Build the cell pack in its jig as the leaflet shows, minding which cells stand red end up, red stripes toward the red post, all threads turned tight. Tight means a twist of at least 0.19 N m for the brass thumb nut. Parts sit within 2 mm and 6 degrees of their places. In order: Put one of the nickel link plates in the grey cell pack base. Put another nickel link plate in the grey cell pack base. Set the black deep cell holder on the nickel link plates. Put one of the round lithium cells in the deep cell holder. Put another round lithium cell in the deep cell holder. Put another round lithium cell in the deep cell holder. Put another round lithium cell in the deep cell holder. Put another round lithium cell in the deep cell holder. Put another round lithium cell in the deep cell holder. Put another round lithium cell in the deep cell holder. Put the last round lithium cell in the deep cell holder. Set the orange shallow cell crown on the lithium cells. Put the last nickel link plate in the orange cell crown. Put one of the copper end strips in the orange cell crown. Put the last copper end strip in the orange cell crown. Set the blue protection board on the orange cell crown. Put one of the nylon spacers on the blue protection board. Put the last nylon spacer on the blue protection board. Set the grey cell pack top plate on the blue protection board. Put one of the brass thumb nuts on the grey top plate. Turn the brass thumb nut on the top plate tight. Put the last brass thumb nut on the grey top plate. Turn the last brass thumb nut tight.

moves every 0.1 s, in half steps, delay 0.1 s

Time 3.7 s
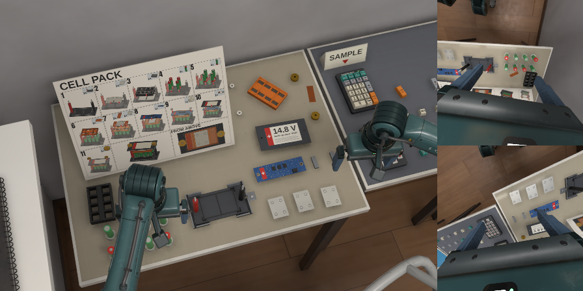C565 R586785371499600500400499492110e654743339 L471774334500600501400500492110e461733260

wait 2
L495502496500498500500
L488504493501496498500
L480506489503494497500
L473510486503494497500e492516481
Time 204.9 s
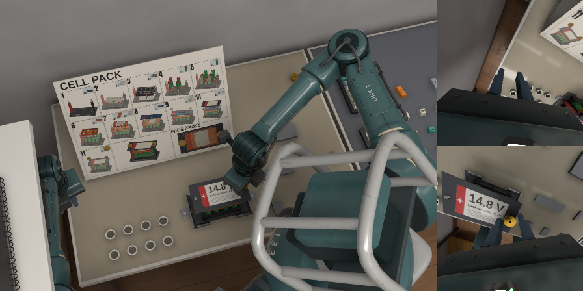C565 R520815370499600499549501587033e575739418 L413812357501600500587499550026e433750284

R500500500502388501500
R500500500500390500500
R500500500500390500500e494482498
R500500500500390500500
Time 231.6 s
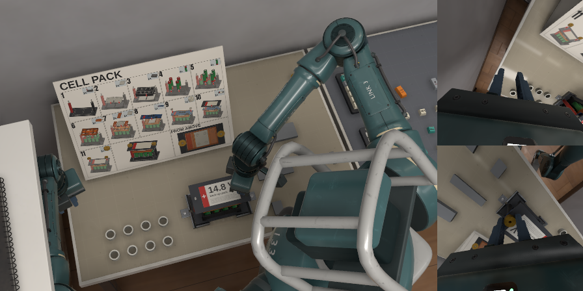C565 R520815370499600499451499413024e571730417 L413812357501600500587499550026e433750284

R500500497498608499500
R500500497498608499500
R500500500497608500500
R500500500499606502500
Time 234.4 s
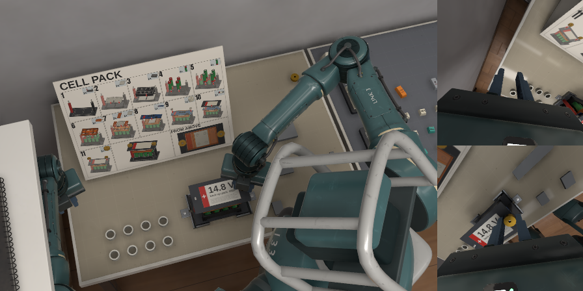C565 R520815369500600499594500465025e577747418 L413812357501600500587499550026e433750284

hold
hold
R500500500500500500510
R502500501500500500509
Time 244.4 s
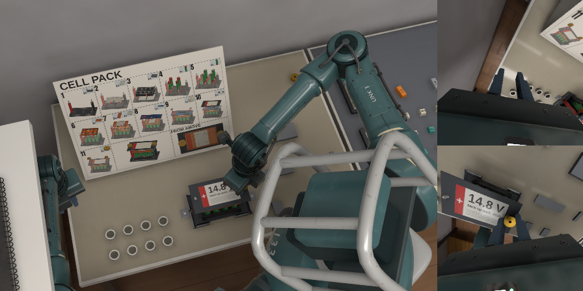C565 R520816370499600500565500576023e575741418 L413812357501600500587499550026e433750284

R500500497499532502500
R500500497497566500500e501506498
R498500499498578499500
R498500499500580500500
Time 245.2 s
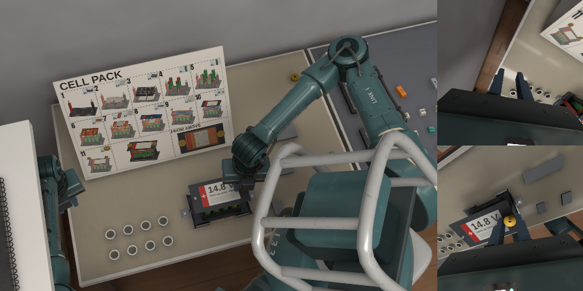C565 R520816369499600499600501500023e576745418 L413812357501600500587499550026e433750284

hold
hold
R500500500500528500500e498500499
R500500500500558500500
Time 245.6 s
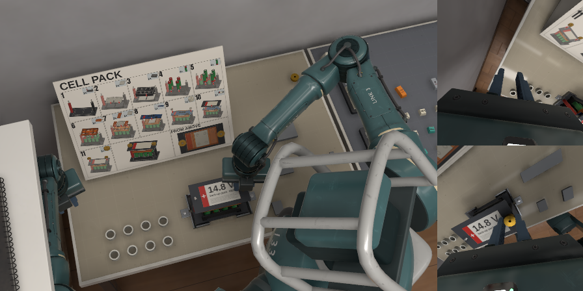C565 R520816369499600499600501492023e576745418 L413812357501600500587499550026e433750284

R500500500498570499500
R502502501498568499500e503506500
R502502501500544500500
hold
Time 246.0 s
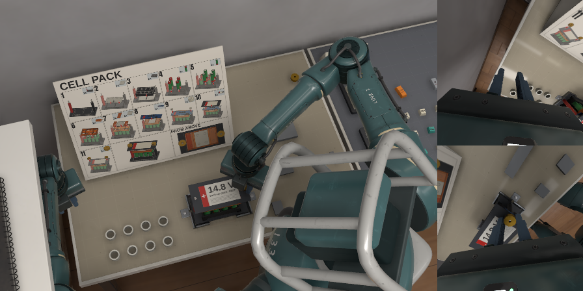C565 R519816369499600499587501450024e577747418 L413812357501600500587499550026e433750284

hold
hold
R501500498500500497510
R501500498500500497508
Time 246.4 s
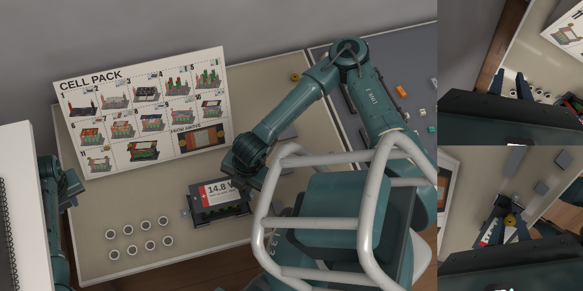C565 R520816369499600499586500450028e576747418 L413812357501600500587499550026e433750284

R500500500500500500500
hold
hold
hold
R498500499500480500500
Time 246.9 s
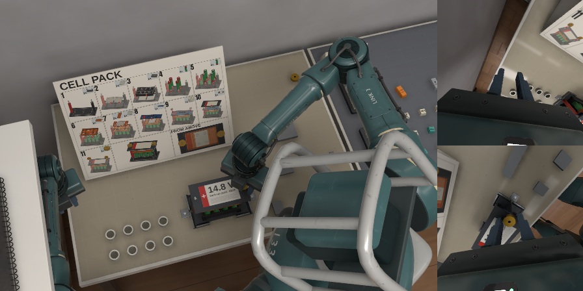C565 R520816369499600499586500449032e576747418 L413812357501600500587499550026e433750284

R498500499500442500500
R500500500500416500500
R500500500500406500500
R500500500502406501500e496484502
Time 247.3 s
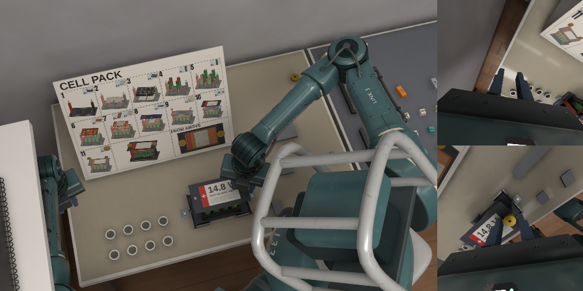C565 R520816369500600499600500492032e576745418 L413812357501600500587499550026e433750284

R499500502502406501500
R500500500500406500500
R500498500500406500500
R500500500500408500500e494480501
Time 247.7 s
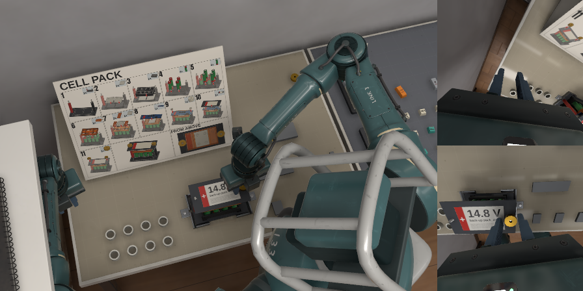C565 R519816369500600499581501558032e575742418 L413812357501600501587499550026e433750284

R500500500500406500500
R499500502502406501500
R500500500502406501500
R500500500500428500500
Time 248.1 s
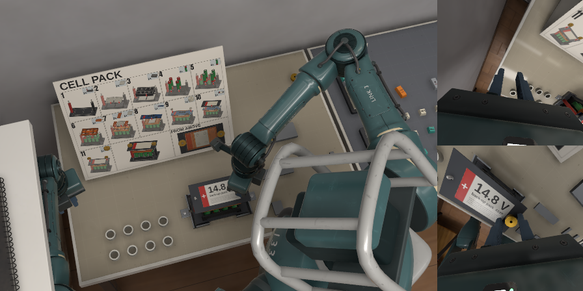C565 R520816369499600500525500597032e573739418 L413812357501600500587499550026e433750284

R500500500500464500500
hold
hold
R500500500500500500468
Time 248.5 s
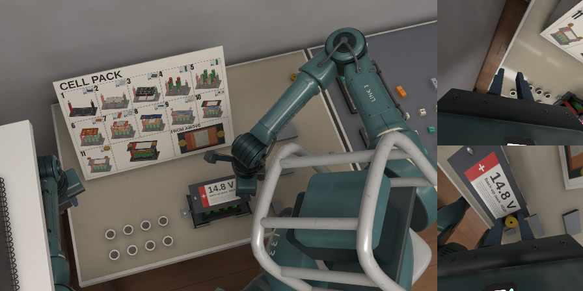C565 R519816369499600500500500600032e573739418 L413812357501600500587499550026e433750284

hold
hold
hold
hold
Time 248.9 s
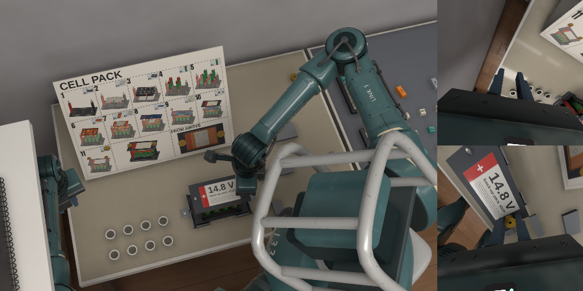C565 R519816369499600500500500600023e573739418 L413812357501600500587499550026e433750284

hold
R500500497498518499500
R500500497498550499500
R501500498497572500500e503502500
R503500497499580502500
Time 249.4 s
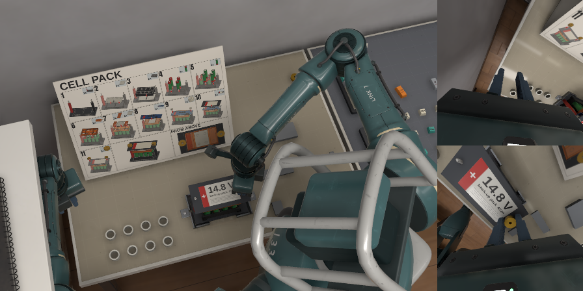C565 R519816370499600500530501595025e574739418 L413812357501600500587499550026e433750284

R501500496500580500500
R500500497498580499500
R500500497497564500500
R500500497499532502500
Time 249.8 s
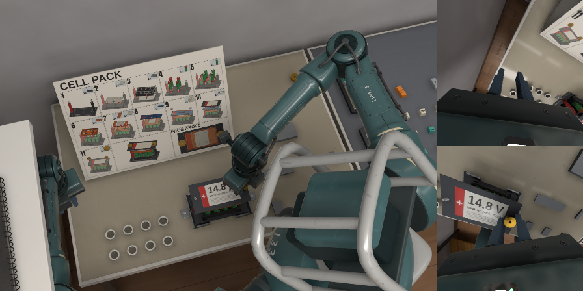C565 R520816370499600499574501567023e575742418 L413812357501600500587499550026e433750284

hold
hold
R498500496498544499500
R498500496498578499500
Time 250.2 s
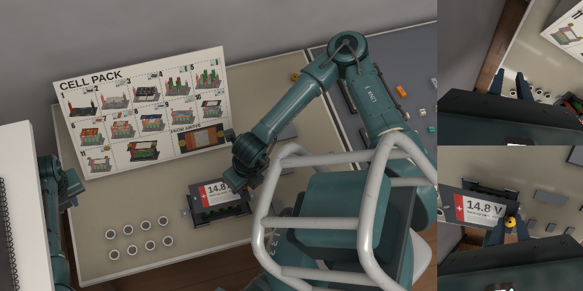C565 R520816369500600500583501556024e575742418 L413812357501600500587499550026e433750284

R498500499499560502500
R498500499499524502500
hold
R498500499
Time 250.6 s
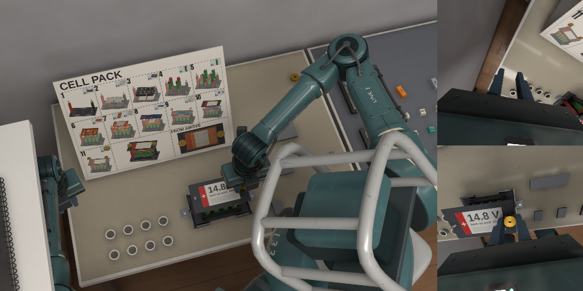C565 R520816369499600499595501533024e576744418 L413812357501600500587499550026e433750284

R498500499500508500500e497494500
R498500499500536500500e496496499
R498500499500566500500
R498500499500580500500
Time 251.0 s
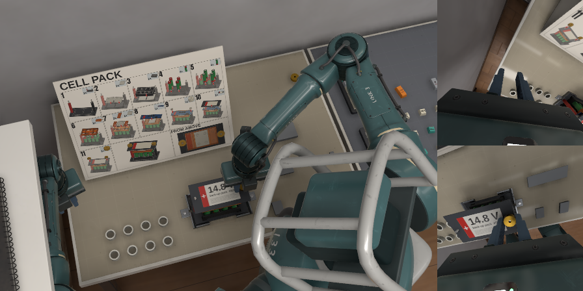C565 R520816369499600499600501508024e575744418 L413812357501600500587499550026e433750284

R500500500500576500500
R500500500500548500500
R500500500500520500500
hold
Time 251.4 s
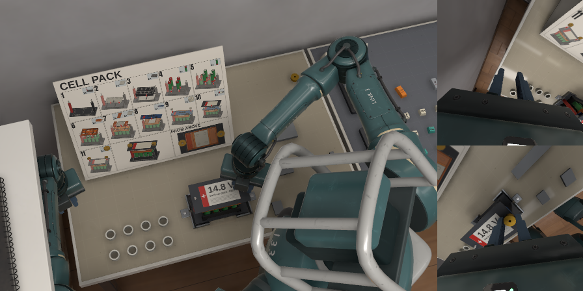C565 R519816369499600499596501472024e576746418 L413812357501600501587499550026e432750284

hold
R502500501500502500510
R502500501500502500509
hold
hold
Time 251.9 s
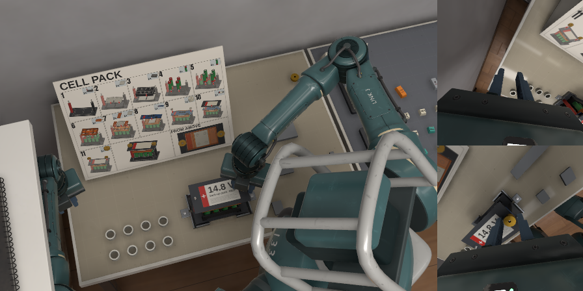C565 R520816369499600499596501471033e576746418 L413812357501600500587499550026e433750284

hold
R498500499
R498500499500494500500
R500500497500460500500
R500500500500426500500
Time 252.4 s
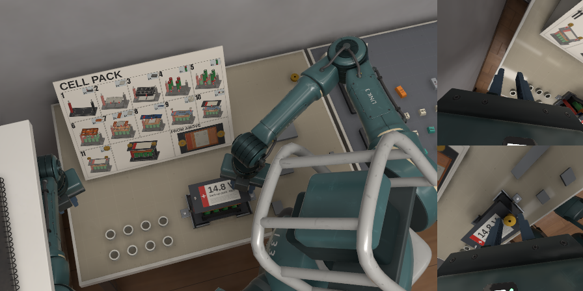C565 R519816369499600499599501483033e576746418 L413812357501600500587499550026e433750284

R500500500500410500500e494482501
R500500500500408500500
R500500500500408500500
R500500500500412500500
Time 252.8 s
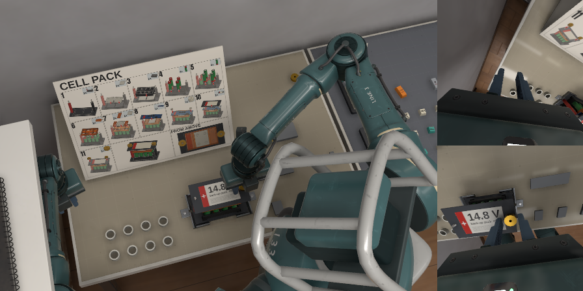C565 R520816369500600499587501549033e575743418 L413812357501600500587499550026e433750284

R500500500500444500500
hold
hold
R500500500500500500467
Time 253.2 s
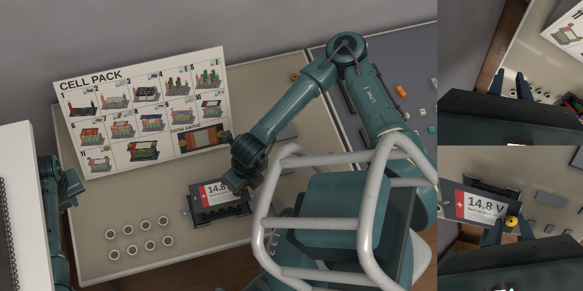C565 R520816369500600499572501569033e574742418 L413812357501600500587499550026e433750284

hold
hold
hold
hold
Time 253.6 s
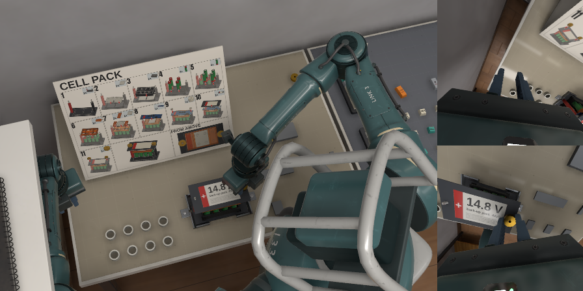C565 R520816369500600500572500569023e574742418 L413812357501600500587499550026e433750284

hold
R497500497499506502500
R497500497499532502500e500498500
R497500497499562502500
R498500496499578502500
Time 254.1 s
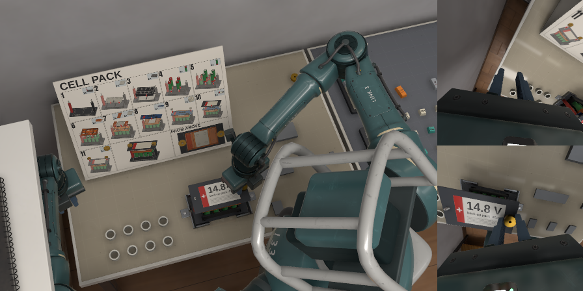C565 R520816369500600499585501552024e575742418 L413812357501600500587499550026e433750284

R498500496499578502500
R498500499500550500500
hold
R498500499500504500500
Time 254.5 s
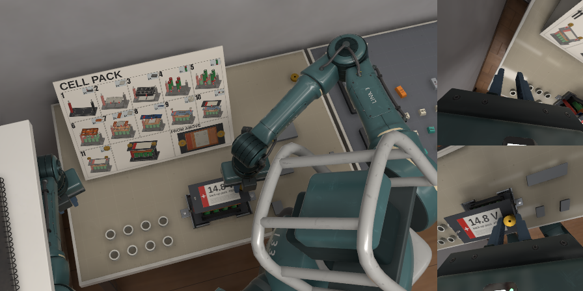C565 R520816369499600499598501518024e575744418 L413812357501600500587499550026e433750284

hold
hold
R498500499500534500500
R498500499500568500500e506508502
R499500502499582502500
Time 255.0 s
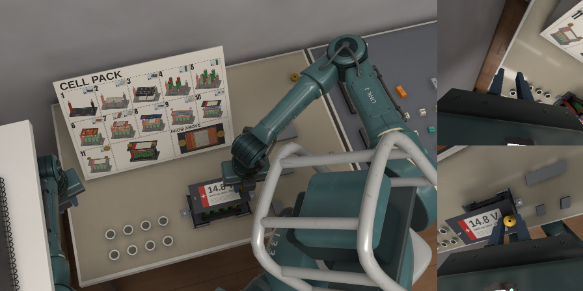C565 R520816369500600499600500501023e575745418 L413812357501600500587499550026e433750284

R499500502500576500500
R500500500498550499500
Re502498501
R503500500500504500500
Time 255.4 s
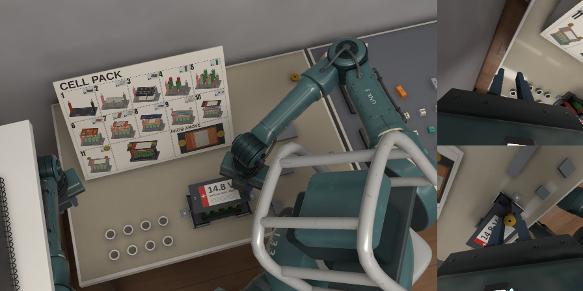C565 R519816369499600499591500458024e576747418 L413812357501600500587499550026e433750284

hold
hold
R503500500500500500510
R503500500500500500508
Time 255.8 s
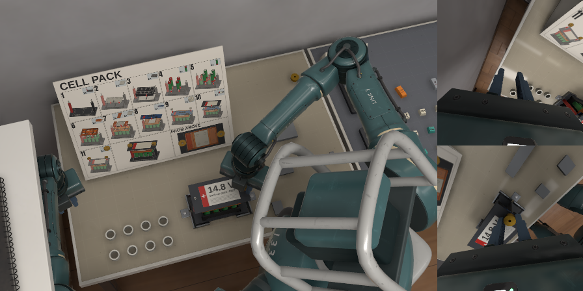C565 R519816369499600499591501458024e576747418 L413812357501600500587499550026e433750284

hold
hold
hold
hold
R498500499500494500500
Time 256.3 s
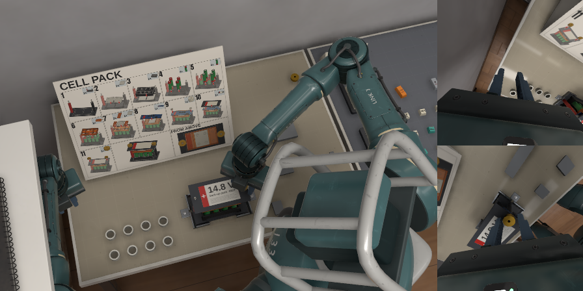C565 R520816369499600499591501458032e576747418 L413812357501600500587499550026e433750284

R498500499500462500500
R500500500500426500500
R500500500500408500500e494484501
R500500500502406501500
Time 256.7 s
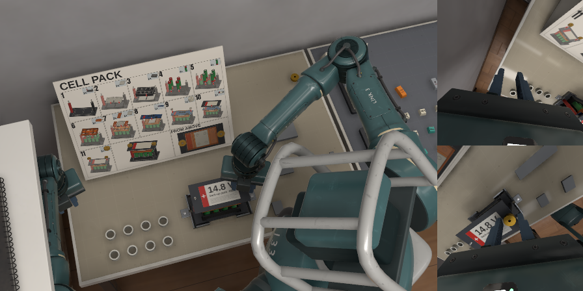C565 R520816369500600498600501501032e576745418 L413812357501600500587499550026e433750284

R497500500502406501500
R500500500500412500500
R500500500500444500500
hold
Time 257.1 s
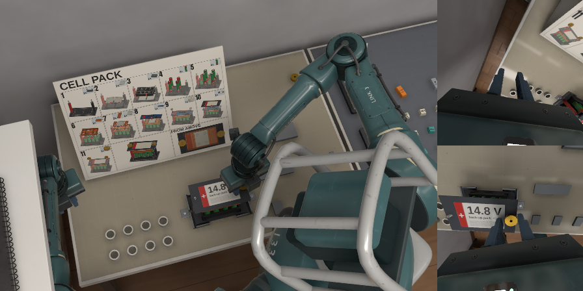C565 R519816369500600499582501557032e575743418 L413812357501600500587499550026e433750284

R500500500
R500500500500500500468
hold
hold
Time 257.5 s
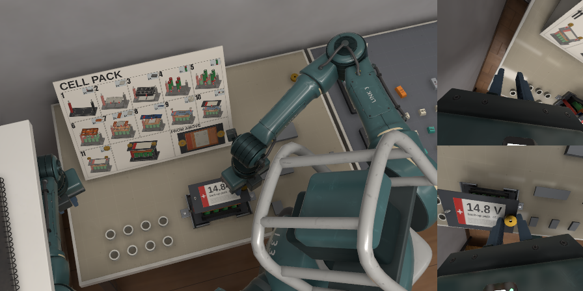C565 R520816369500600499582501558024e575743418 L413812357501600500587499550026e433750284

hold
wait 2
R497500497499506502500
R497500497499530502500e498500499
R497500497499560502500
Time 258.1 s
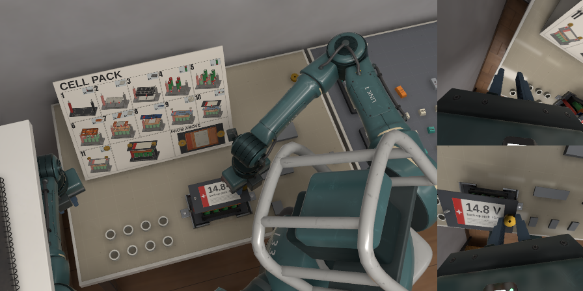C565 R520816369500600499584501555023e575743418 L413812357501600500587499550026e433750284

R497500497500574500500
R497500497500570500500
R497500497500546500500
R498500499499518502500
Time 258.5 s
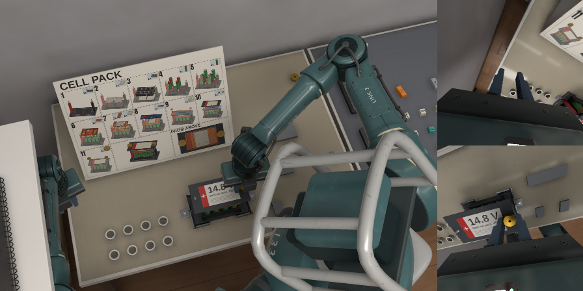C565 R520816369500600499599500511024e575745418 L413812357501600501587499550026e433750284

hold
hold
R497500500500534500500e502500501
R497500500500566500500
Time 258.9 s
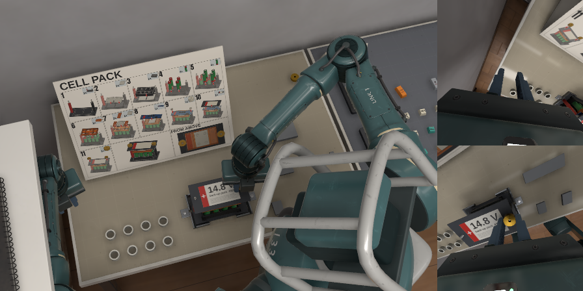C565 R520816369499600499600501504023e575745418 L413812357501600501587499550026e433750284

R498500499500578500500
R500500500500576500500e504508501
R500500500500550500500
hold
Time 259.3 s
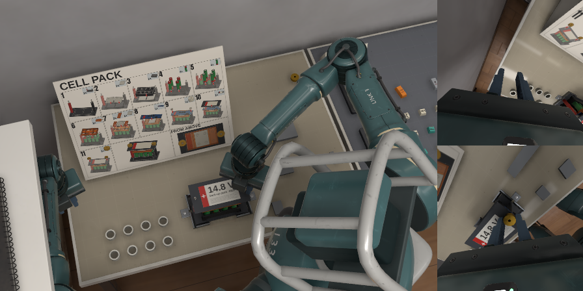C565 R519816369499600499588501453025e576747418 L413812357501600500587499550026e433750284

hold
R503500500
R503500500500500500510
R503500500500500500508
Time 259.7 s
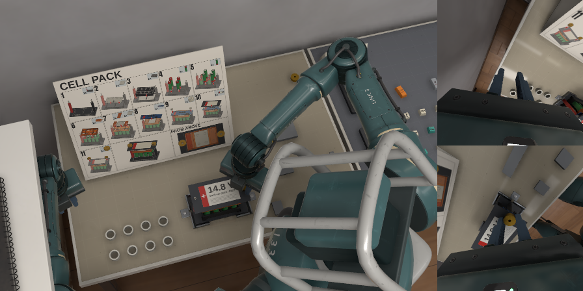C565 R519816369499600499586501450024e576747418 L413812357501600501587499550026e433750284

hold
hold
hold
hold
R498500499500494500500
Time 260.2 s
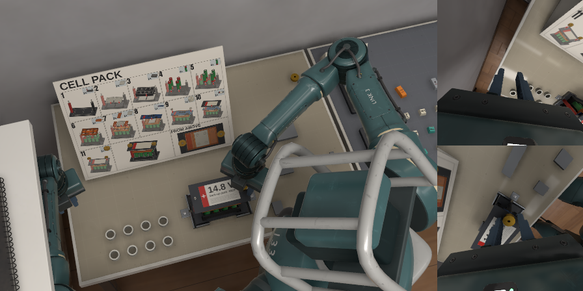C565 R519816369499600499586501450032e576747418 L413812357501600500587499550026e433750284

R498500499500462500500
R500500500500426500500
R500500500500410500500
R500500500500406500500e494484501
